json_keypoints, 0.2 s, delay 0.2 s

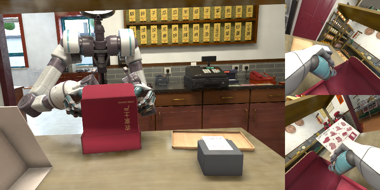R 757 -93 169, 85 34 -41, 37 -93 0, 0, tips 23 47 153, 30 68 154, 5 65 153. L 776 140 169, 77 -48 -42, -52 -85 0, 0, tips 22 -47 153, 30 -67 154, 5 -65 154. Base. Camera 1620 1 386, -96 18 -19, 19 98 -4
{"right": {"points": [655.3, -133.5, 218.3, 753.0, -83.7, 168.6, 760.4, -102.2, 168.6], "thumb": [22.8, 47.2, 153.0], "index": [30.0, 67.7, 154.0], "middle": [5.2, 64.8, 153.4]}, "left": {"points": [683.1, 197.4, 219.5, 770.3, 131.7, 168.6, 780.8, 148.8, 168.6], "thumb": [22.2, -46.8, 153.2], "index": [29.9, -67.0, 153.9], "middle": [5.5, -64.9, 154.1]}, "base": [0.0, 0.0, 0.000]}

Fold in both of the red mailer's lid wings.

{"right": {"points": [641.6, -118.9, 206.4, 739.0, -69.0, 156.2, 746.4, -87.6, 156.2], "thumb": [21.5, 59.4, 148.9], "index": [29.7, 60.3, 151.4], "middle": [6.3, 60.0, 151.0]}, "left": {"points": [669.8, 186.5, 207.9, 756.0, 119.9, 156.6, 766.7, 136.8, 156.6], "thumb": [22.6, -59.4, 148.8], "index": [29.6, -59.9, 151.4], "middle": [6.0, -59.8, 151.5]}, "base": [0.0, 0.1, 0.000]}
